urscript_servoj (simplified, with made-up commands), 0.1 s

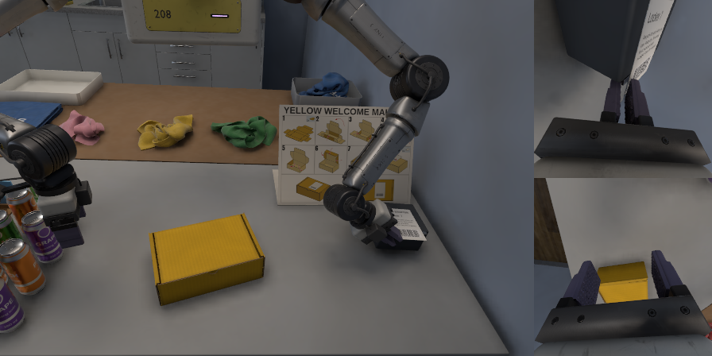R joints 42 53 -75 115 54 -81 -42, 388 -247 179, 0 0 -100, -97 -23 0, 70. L joints 42 51 -97 91 18 -95 60, 380 461 83, 12 81 -58, 8 57 82, 10. Torso joints 545. Base. Camera 907 42 664, -80 14 -59, 14 99 6
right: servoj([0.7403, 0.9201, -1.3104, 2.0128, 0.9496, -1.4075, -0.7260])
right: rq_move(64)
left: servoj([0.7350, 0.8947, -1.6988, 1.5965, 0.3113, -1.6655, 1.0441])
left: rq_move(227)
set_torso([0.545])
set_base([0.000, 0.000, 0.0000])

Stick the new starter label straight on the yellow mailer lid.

right: servoj([0.7391, 0.9188, -1.3111, 2.0126, 0.9483, -1.4068, -0.7248])
left: servoj([0.7361, 0.8994, -1.7002, 1.6005, 0.3148, -1.6668, 1.0379])
left: rq_move(255)
